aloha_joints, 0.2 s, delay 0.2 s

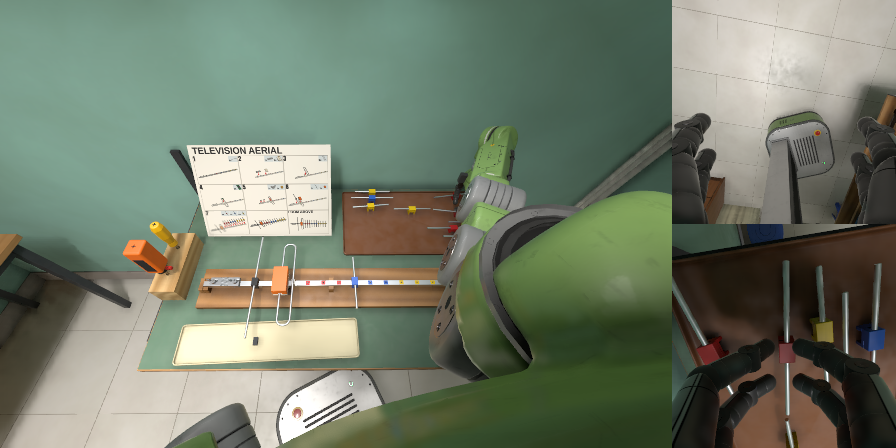R joints 53 51 13 22 143 109 -56, 430 -666 57, -6 4 -100, -84 53 7, 15, tips 19 -15 147, 18 16 147, -18 16 146, -18 -16 147. L joints 100 -30 75 73 75 -165 138, 20 539 135, 0 0 -100, 96 -28 0, 126, tips 18 74 147, 18 -74 147, -18 -74 147, -18 74 147. Torso joints 785. Base. Head -25 55. Camera 97 -32 761, 52 -24 -82, -42 -91 0
[1.749, -0.518, 1.309, 1.275, 1.307, -2.872, 2.414, 1.00, 0.018, 0.074, 0.147, 0.018, -0.074, 0.147, -0.018, -0.074, 0.147, -0.018, 0.074, 0.147, 0.920, 0.888, 0.234, 0.383, 2.503, 1.910, -0.970, 0.12, 0.019, -0.015, 0.147, 0.018, 0.016, 0.147, -0.018, 0.016, 0.146, -0.018, -0.016, 0.147, 0.785, 0.000, 0.000, 0.000, -0.436, 0.961]

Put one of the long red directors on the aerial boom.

[1.748, -0.518, 1.309, 1.275, 1.307, -2.872, 2.415, 1.00, 0.018, 0.074, 0.147, 0.018, -0.074, 0.147, -0.018, -0.074, 0.147, -0.018, 0.074, 0.147, 0.924, 0.893, 0.183, 0.388, 2.531, 1.853, -0.945, 0.11, 0.019, -0.015, 0.147, 0.018, 0.015, 0.147, -0.018, 0.016, 0.146, -0.018, -0.016, 0.147, 0.785, 0.000, 0.000, 0.000, -0.436, 0.961]
